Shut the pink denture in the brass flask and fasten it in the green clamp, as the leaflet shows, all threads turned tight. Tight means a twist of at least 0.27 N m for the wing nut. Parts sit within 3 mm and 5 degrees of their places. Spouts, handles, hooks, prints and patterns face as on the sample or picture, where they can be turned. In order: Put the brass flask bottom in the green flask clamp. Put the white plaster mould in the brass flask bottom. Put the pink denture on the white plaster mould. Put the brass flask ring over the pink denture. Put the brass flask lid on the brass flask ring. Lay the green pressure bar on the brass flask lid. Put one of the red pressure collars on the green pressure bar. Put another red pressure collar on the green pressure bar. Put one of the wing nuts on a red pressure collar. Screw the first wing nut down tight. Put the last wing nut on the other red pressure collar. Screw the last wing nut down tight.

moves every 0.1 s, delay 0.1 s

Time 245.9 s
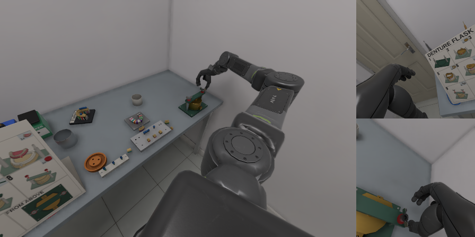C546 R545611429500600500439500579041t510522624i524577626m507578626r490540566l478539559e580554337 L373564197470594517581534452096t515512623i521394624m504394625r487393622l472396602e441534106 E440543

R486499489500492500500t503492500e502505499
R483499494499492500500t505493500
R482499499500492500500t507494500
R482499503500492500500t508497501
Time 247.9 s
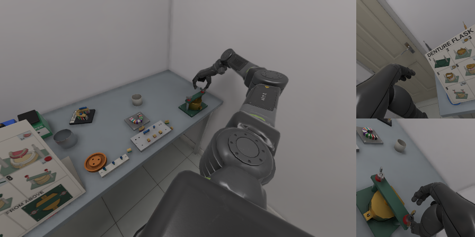C546 R541612424500600500407500536043t505520623i524577626m507578626r490540566l478539559e573556342 L373564197470594517581534452096t515512623i521394624m504394625r487393622l472396602e441534106 E440543

R492500495t511494502
Rt512498501
Rt511501501
Rt510503500
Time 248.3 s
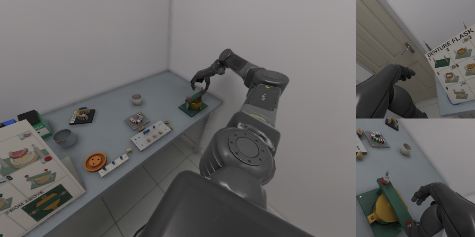C546 R539612422500600500405500530052t511510625i524577626m507578626r490540566l478539559e573556342 L373564197470594517581534452096t515512623i521394624m504394625r487393622l472396602e441534106 E440543

Rt508504500
Rt507504500
Rt505504500
R502499499t504505500
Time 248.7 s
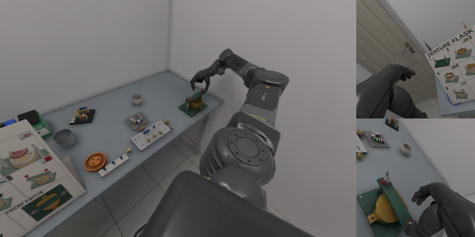C546 R539612422500600500405500530050t517512625i524577626m507578626r490540566l478539559e573556342 L373564197470594517581534452096t515512623i521394624m504394625r487393622l472396602e441534106 E440543

R508500500500500499500t500501500i500498500m500498500
R513501501t497500500i500494500m500494500
R515501502
R510500501i500494500m500494500
